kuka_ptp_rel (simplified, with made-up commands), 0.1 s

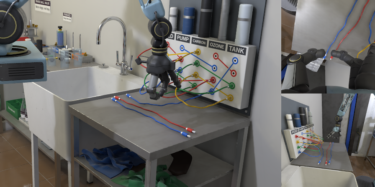R joints 13 34 1 122 5 21 -53, 613 -103 987, 7 3 -100, 80 60 7, 15, tips 0 -20 158, 30 125 157, 0 18 160, -30 125 157. Torso joints 632. Base. Camera -33 -1335 1436, 40 87 -30, 91 -40 5

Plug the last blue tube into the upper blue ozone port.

PTP_REL {A1 1.27, A2 2.13, A3 -0.71, A4 -2.05, A5 1.37, A6 -0.02, A7 1.58}
GRIP(14.6)
